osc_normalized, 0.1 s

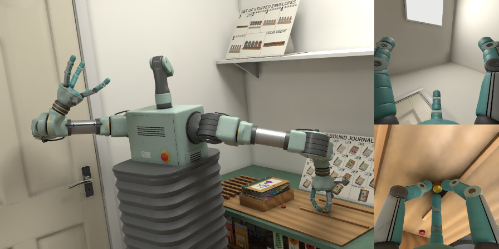R 424 -462 29, 0 0 -100, -98 18 0, 20, tips 0 -18 147, 16 9 147, -16 9 146. L -263 77 720, 53 -39 75, 43 -64 -64, 142, tips 0 82 147, 71 -41 147, -71 -41 147. Base. Camera -1237 -1199 756, 74 64 -17, 64 -76 -11

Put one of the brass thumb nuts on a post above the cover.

[0.000, 0.000, 0.000, 0.000, 0.000, 0.000, 0.84, 0.000, 0.019, 0.000, -0.011, -0.006, 0.000, 0.011, -0.004, 0.001, 0.000, 0.000, 0.000, 0.000, 0.000, 0.000, -1.00, 0.000, 0.000, 0.000, 0.000, 0.000, 0.000, 0.000, 0.000, 0.000, 0.000, 0.000, 0.000]
